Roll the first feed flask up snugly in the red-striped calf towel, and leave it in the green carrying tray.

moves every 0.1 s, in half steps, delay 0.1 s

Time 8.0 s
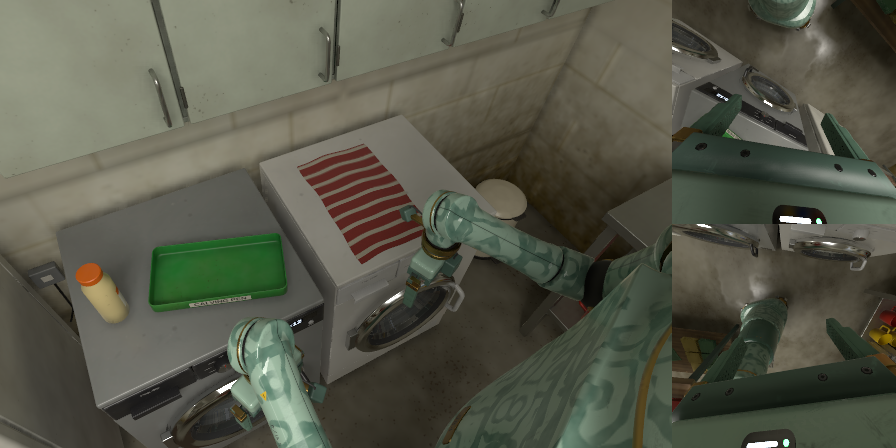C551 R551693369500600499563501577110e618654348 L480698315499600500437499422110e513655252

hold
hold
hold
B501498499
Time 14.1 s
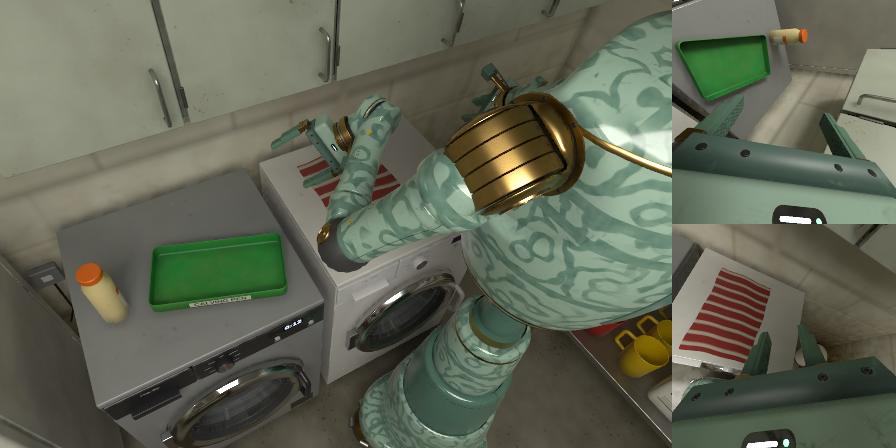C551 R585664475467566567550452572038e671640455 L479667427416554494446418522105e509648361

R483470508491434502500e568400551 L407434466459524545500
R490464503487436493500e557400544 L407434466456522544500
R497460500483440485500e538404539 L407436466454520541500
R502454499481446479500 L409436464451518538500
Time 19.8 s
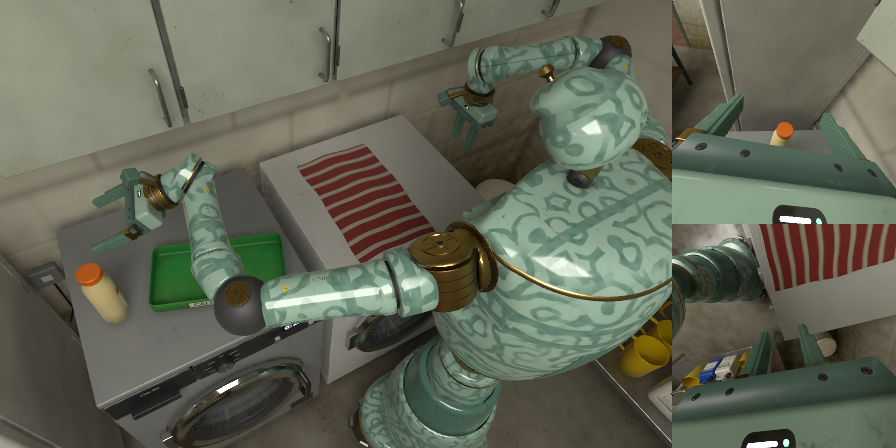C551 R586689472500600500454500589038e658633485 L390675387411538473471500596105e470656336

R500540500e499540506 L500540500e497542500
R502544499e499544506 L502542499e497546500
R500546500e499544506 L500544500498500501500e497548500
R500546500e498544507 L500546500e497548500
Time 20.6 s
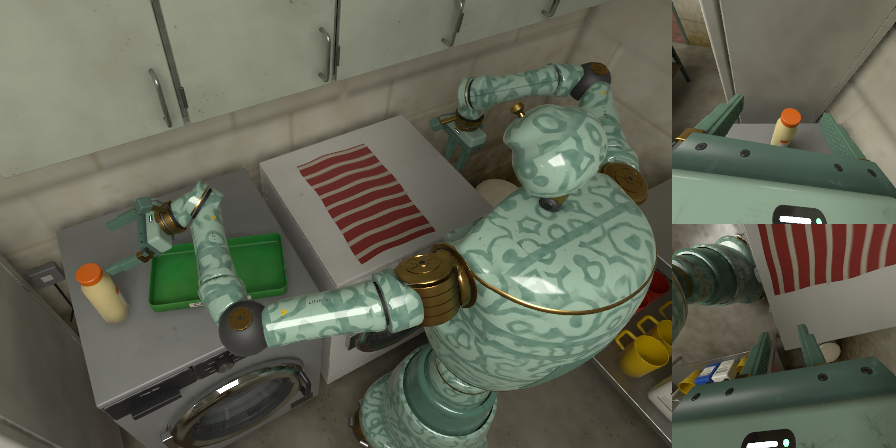C551 R586707473500600499454501589038e658651488 L390694387411537473471500596105e469675335

R502540499e498538507 L500538500e497542500
R500538500e498536507 L500538500e496540498
R500538500e498536507 L502538499e496542498
R502534499e499536508 L502534499e496544498
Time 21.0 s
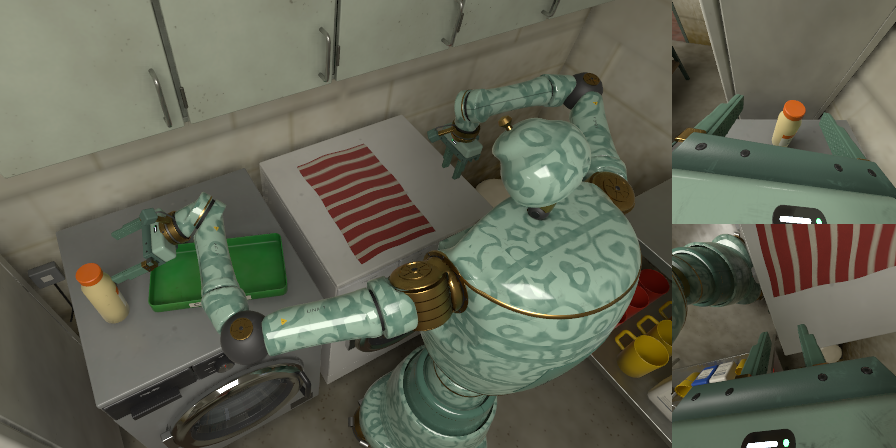C551 R586716473500600500454501589038e657659489 L390702387411537473471500596105e468684335

R502528499e498530507 L502526499e497538500
R502520499e498522504 L502520499e499526498
R500514497e500512503 L502512499e499518498
R500508497 L500508497e500512500
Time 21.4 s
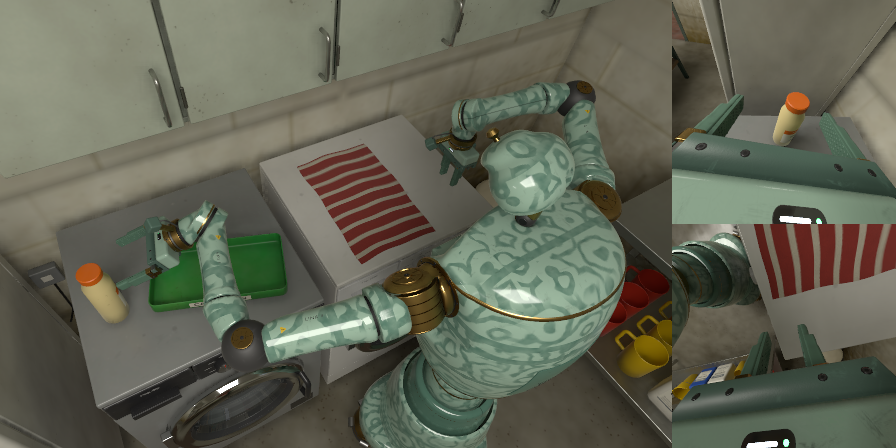C551 R586722473500600500454501589038e657665491 L390708387411537473471500596105e467692335

hold
L500500500
hold
hold
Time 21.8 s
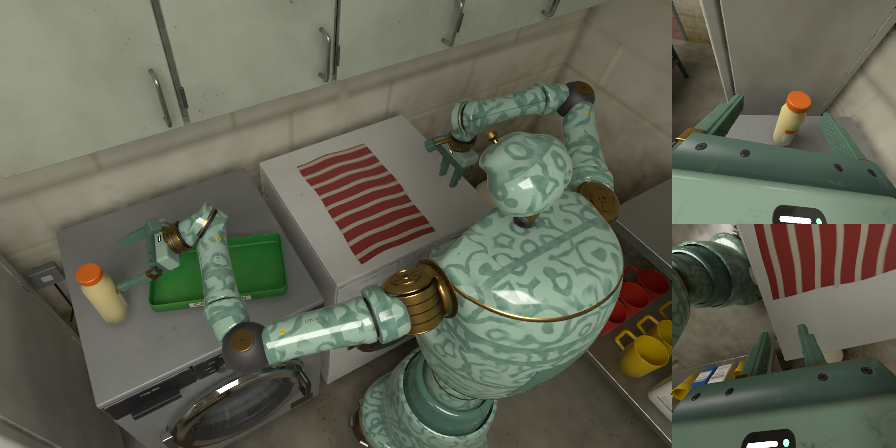C551 R586723472500600500454501589038e657665491 L390709387411537473471500596105e467693335

hold
R500504500 L502504499
R500516500e500512503 L500516500e500520500
R501532502e498524507 L498532501e498540501
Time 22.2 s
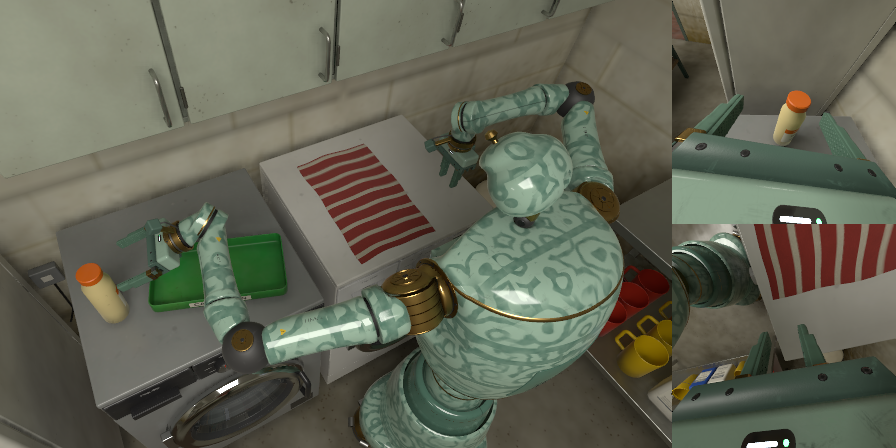C551 R586723472500600499454501589038e657666491 L390710387411537473471500596105e467693335

R501548502e497536510 L500548503e497550502
R498552501e496540511 L500550503e497548500
R500548500e496542511 L500546500e497544500
R502540499e496538511 L502540499500500500500e497540500
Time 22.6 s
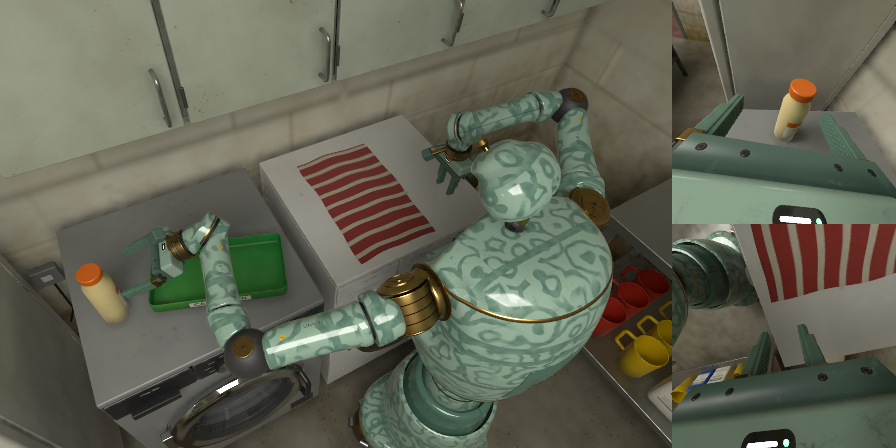C551 R586733473501600499454501589038e656672493 L390719387411538473471500596105e467702335

R502536499e497534510 L502536499e496534498
R502540499e496536511 L500540500e496536498
R500544500e496540511 L500542500e496536498
R500536500e496534511 L502536499e498532497
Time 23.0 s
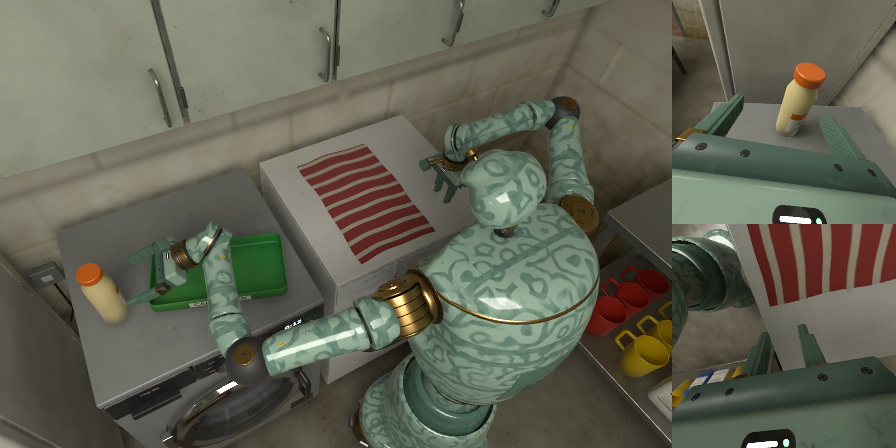C551 R586742473500600500454501589038e655680495 L390728387411538473471500596105e466710335

R502520496e498522507 L503518498e496524495
Re500506503 Le498510497
L502498499
L500496497501500502500
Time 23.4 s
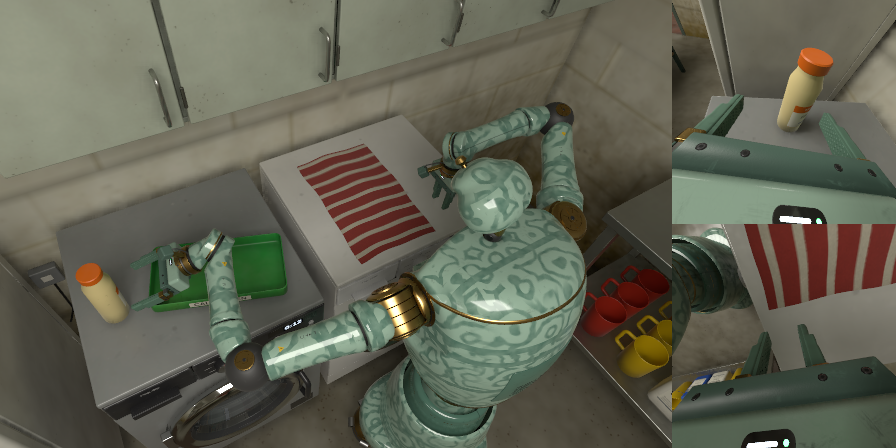C551 R586747472500600500454501589038e655685497 L390733387412538473471501596105e465715334

hold
hold
L492508506
L483518511500500500496
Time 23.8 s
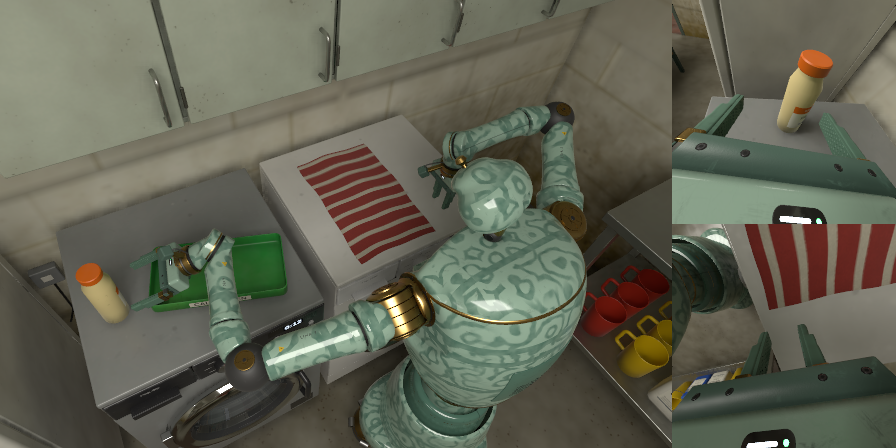C551 R586746472500600500454501589038e655685497 L390733387411537473471500596105e466715334

L468534520
L454544526500500500495
L446546522
L445540510500500500494
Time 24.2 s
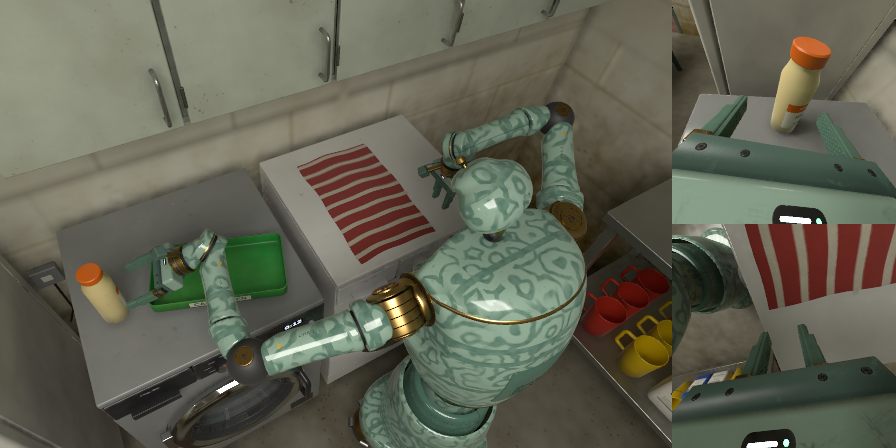C551 R586746472500600500454501589038e655685497 L384739391411538473471500596096e465722340

L446530496
L447524488500502500494
L449520484
L454520483500500503494
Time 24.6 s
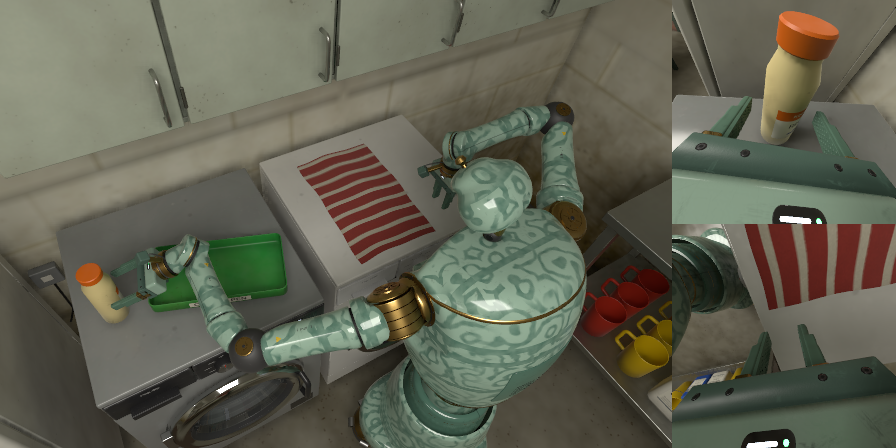C551 R586746472500600500454501589038e655685497 L372746391412538473470500596084e464727348

L465514487
L478508492500500500494
L492502496
L499500498500500500494
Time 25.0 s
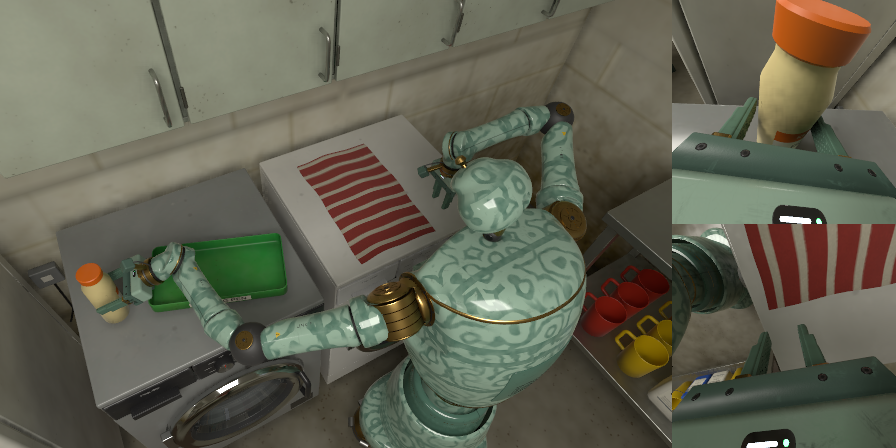C551 R586747472500600499454501589038e655685497 L364749389412538472470500596072e464728351

hold
L499500498500502500494
hold
L502498499500500500494
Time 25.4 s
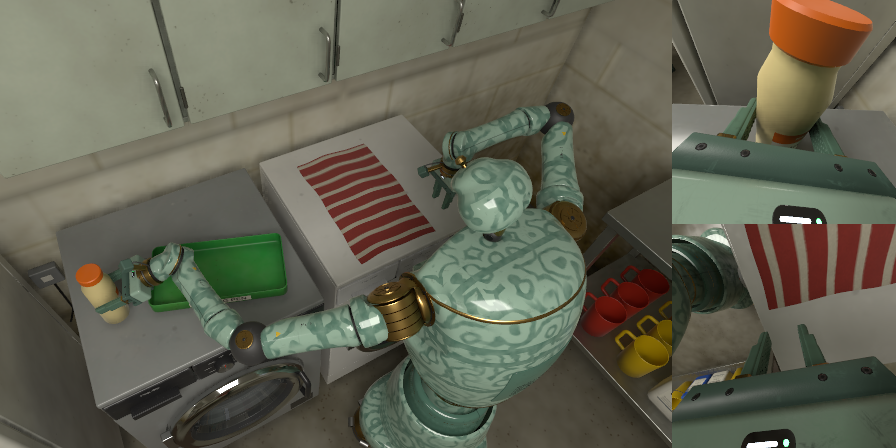C551 R586747472500600499454501589038e655685497 L364749389411538473471500596066e464728351

hold
hold
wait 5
L503486500
L507470502
